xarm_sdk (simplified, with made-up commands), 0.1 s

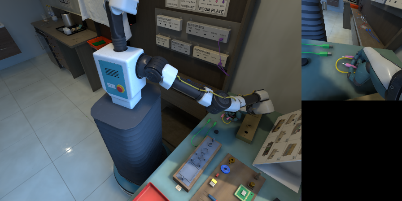R 259 -559 801, -29 30 -91, 58 81 8, 0, tips 18 34 106, 19 55 108, 7 43 70, -10 40 62, -21 39 56. Base. Camera -560 -507 1643, 62 39 -68, 48 -88 -7
arm.set_servo_cartesian([258.6, -559.5, 801.0, 174.9, -24.1, 146.6])
arm.set_gripper_position(0)
arm.move_thumb(17.7, 34.4, 106.1)
arm.move_index(18.7, 54.8, 108.0)
arm.move_middle(6.8, 43.2, 69.7)
arm.move_ring(-9.7, 39.7, 62.2)
arm.move_little(-20.6, 39.1, 56.0)
base.move(0.0, 0.0, 0.0)

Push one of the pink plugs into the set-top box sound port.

arm.set_servo_cartesian([259.9, -561.7, 822.6, 174.8, -24.1, 146.5])
arm.set_gripper_position(2)
arm.move_thumb(17.7, 39.4, 104.1)
arm.move_index(19.7, 49.8, 105.9)
arm.move_middle(6.8, 43.2, 66.7)
arm.move_ring(-9.7, 39.7, 59.2)
arm.move_little(-20.1, 39.8, 54.2)
base.move(0.0, -0.1, 0.0)
